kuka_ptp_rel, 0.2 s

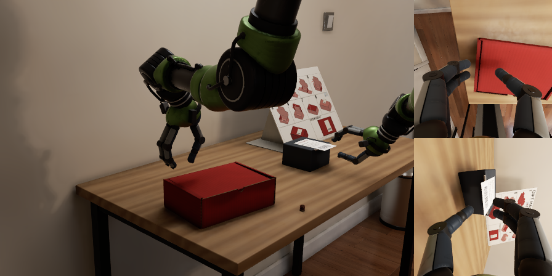R joints 52 -1 73 30 -60 -72, 480 -473 86, 93 12 -35, 35 4 94, 34, tips 0 -26 146, 12 26 147, -12 25 146. L joints -8 14 78 37 -85 95, 558 90 142, 6 4 -100, -3 -100 -4, 44, tips 0 31 145, 12 -30 147, -12 -30 147. Torso joints 805. Base. Camera -312 742 501, 74 -62 -27, -64 -77 1

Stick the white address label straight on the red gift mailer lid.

R: PTP_REL {A1 0.02, A2 0.11, A3 -0.18, A4 0.06, A5 0.05, A6 -0.08}
R: GRIP(33.7)
L: PTP_REL {A1 -0.04, A2 -0.06, A3 0.12, A4 -0.02, A5 -0.01, A6 0.06}
L: GRIP(43.7)
